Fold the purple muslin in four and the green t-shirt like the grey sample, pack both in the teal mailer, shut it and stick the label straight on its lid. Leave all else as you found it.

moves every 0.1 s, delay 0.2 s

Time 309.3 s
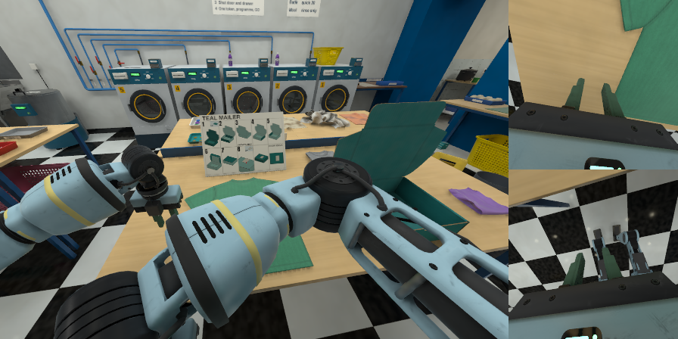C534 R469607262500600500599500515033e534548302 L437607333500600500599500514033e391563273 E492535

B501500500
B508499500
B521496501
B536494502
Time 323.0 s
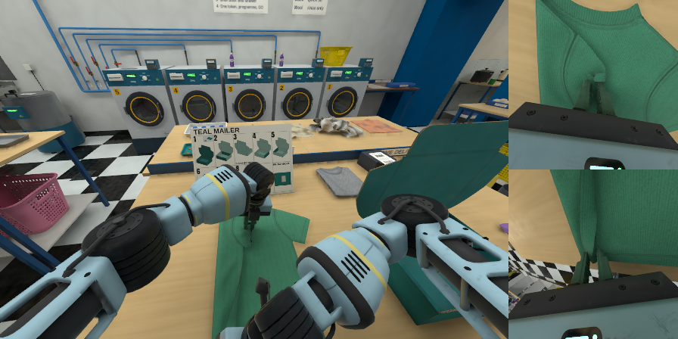C534 R489626264457590494589543511016e579569304 L497626344487599498598513513016e452565289 E492535

R512500502502500488500 L511500501501500496500
R513500502501500490500e490488503 L513500502500500496500
R512500502501500493500 L513500502500500495500
R512501502501500495500 L513500502501500495500
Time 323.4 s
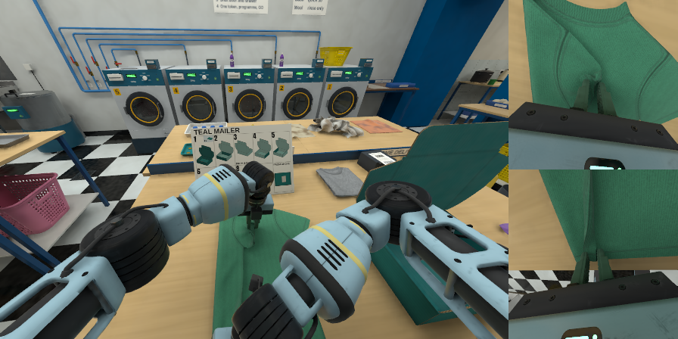C534 R494626265478598497597522512016e570562307 L501626344494600499599506513016e453565289 E492535

R513501502501500496500 L512500502501500495500
R513500501500500497500 L512500501501500496500
R512500501500500498500 L512500502501500496500
R512499502500500498500 L512499502501500495500
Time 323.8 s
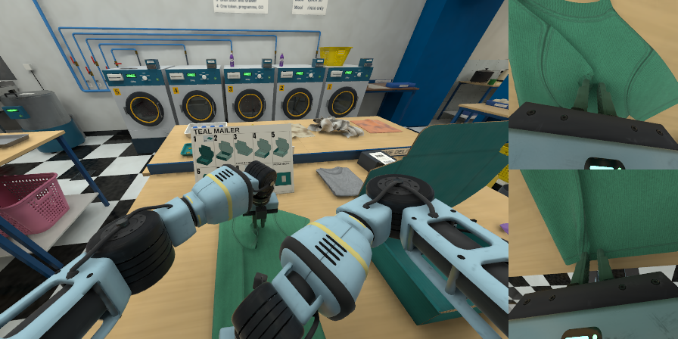C534 R498626266485599498598515513016e571560307 L506625345501600499599499513016e454565288 E492535

R512496502500500497500 L510496501500500495500
R511493501501500497503 L508493501500500495503
R510487501501500497500e503485501 L505487501501500496500
R509481501500500496503 L502482500501500498505
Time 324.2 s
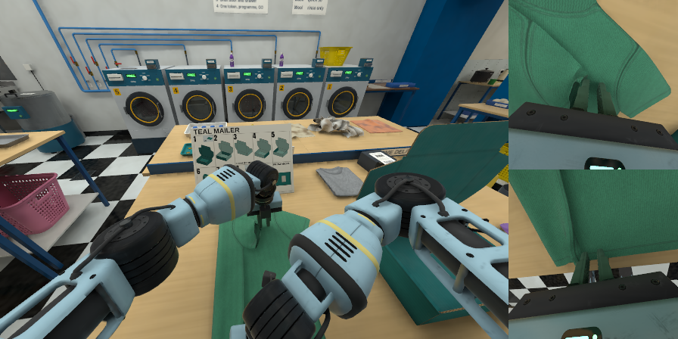C534 R504625266488599498599512513016e574559307 L511625345508600500599492513016e456565288 E492535

R506475501500500495500 L499475497500500499500
R505472501501500495504 L497472495500500499504
R503470501501500495500 L495470494500500501500
R502473500500500495500 L495473494
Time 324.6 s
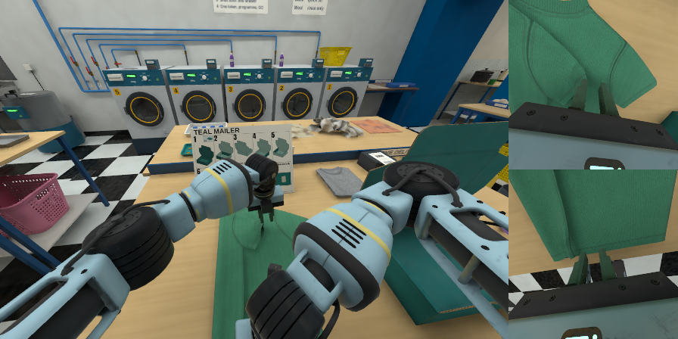C534 R507618267494600499599506512022e575552308 L512617345512599501598488513022e453563289 E492535

R502484500 L498484496499500501500
hold
hold
hold
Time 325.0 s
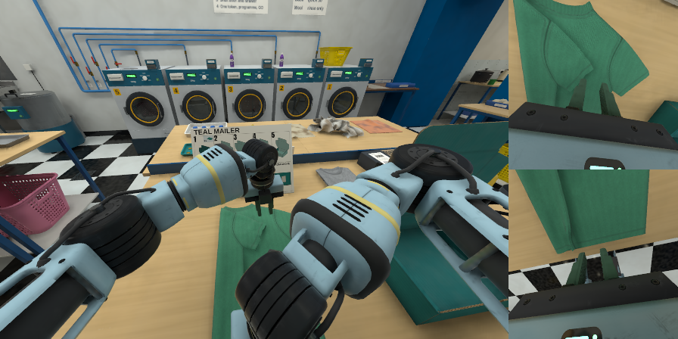C534 R509607267500600500599500513026e573544308 L511606343510599501599490513026e449558290 E492535

R494501501500498500500 L491501502500498501500
R489502502501495500504 L482502504500496502504
R483503503501493500500e483498501 L471504507499494504500
R479504504500492500500e480499500 L465505508499492504505
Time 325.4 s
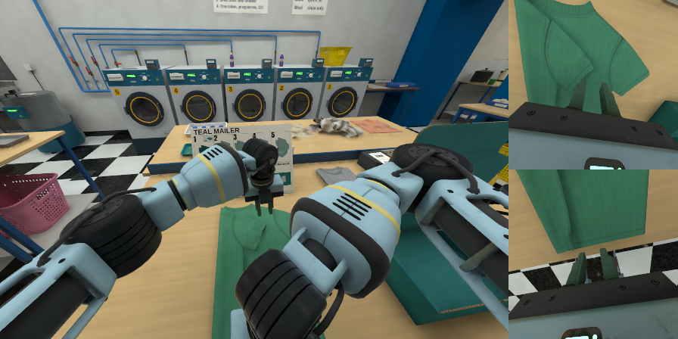C534 R508607267500600499599500514026e572545308 L509607343510600501599490514026e448558290 E492535

R477504505500491500500 L461504509499491504500
R477504505500491500503 L463504508499492504500
R481504504500493500500 L469504507500493504500
R486503503500495501500 L478503505500495503500
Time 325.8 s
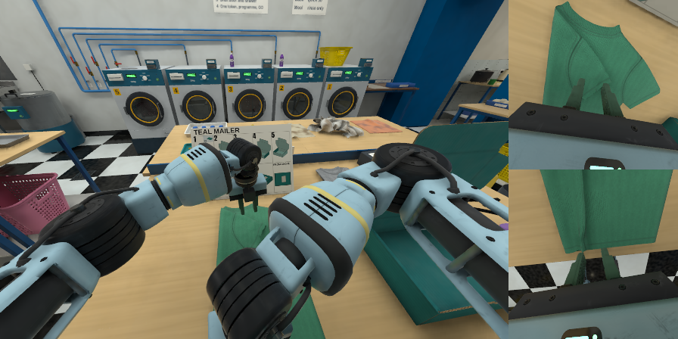C534 R498609269500600500596500527033e562545308 L493609347504600500596497527031e438558291 E492535

L488501502500497502500
R498500500
L500500500
R500500500
